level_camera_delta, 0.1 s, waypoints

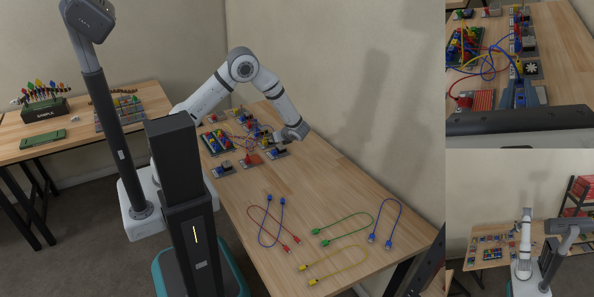R 190 801 1144, -29 62 73, 92 -1 38, 16. Base. Camera 910, -4 60 80, 100 7 0

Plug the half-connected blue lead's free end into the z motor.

R500509493500500499484 B500500500
